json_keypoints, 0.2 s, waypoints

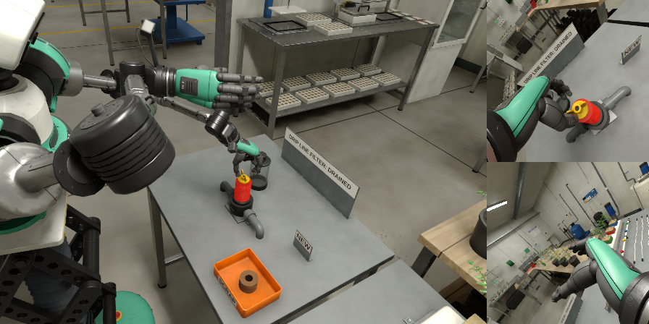R 476 -55 596, 92 36 -14, 38 -91 15, 96, tips 15 -12 123, 21 106 124, 4 106 125, -13 107 122, -28 104 102. L 589 121 171, 0 -2 -100, -100 -1 0, 44, tips 15 -17 124, 24 -76 126, 6 -76 125, -10 -40 66, -22 -39 59. Base. Camera 241 -728 910, 29 74 -61, 95 -31 8
{"right": {"points": [365.1, -98.3, 613.2, 453.8, -2.2, 587.7, 497.7, -108.1, 605.1], "thumb": [15.0, -12.0, 123.1], "index": [21.1, 105.6, 124.2], "middle": [4.0, 106.3, 125.3], "ring": [-12.5, 106.7, 121.6], "little": [-28.1, 104.4, 102.2]}, "left": {"points": [589.1, 122.5, 290.7, 557.3, 120.3, 170.6, 621.3, 121.0, 170.7], "thumb": [15.2, -17.3, 124.3], "index": [23.6, -76.4, 125.6], "middle": [6.1, -76.3, 125.3], "ring": [-9.8, -40.1, 65.7], "little": [-21.5, -38.9, 59.4]}, "base": [0.0, 0.0, 0.000]}

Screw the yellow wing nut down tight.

{"right": {"points": [365.4, -98.6, 613.0, 454.1, -2.5, 587.6, 498.0, -108.5, 605.0]}, "left": {"points": [608.4, 128.0, 290.7, 576.4, 123.5, 170.8, 640.0, 128.1, 170.6], "thumb": [14.5, -17.2, 124.3], "index": [23.6, -76.8, 125.7], "middle": [6.0, -75.9, 125.3], "ring": [-9.9, -40.4, 65.9], "little": [-21.0, -39.3, 59.5]}}
